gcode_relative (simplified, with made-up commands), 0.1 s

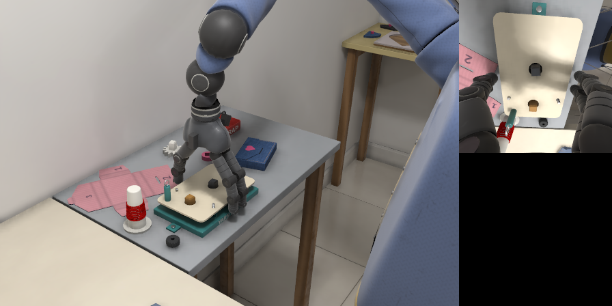R 549 93 44, 0 0 -100, -100 2 0, 148, tips 0 -86 177, 15 84 178, -15 84 178. Camera -22 822 653, 50 -71 -49, -82 -58 1

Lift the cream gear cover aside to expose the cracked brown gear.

G91 G1 X0.0 Y0.0 Z0.0 A0.0 B0.0 C0.0 S136.1
M100 (index) 0.0 -1.3 0.1
M100 (middle) 0.0 -1.6 0.1
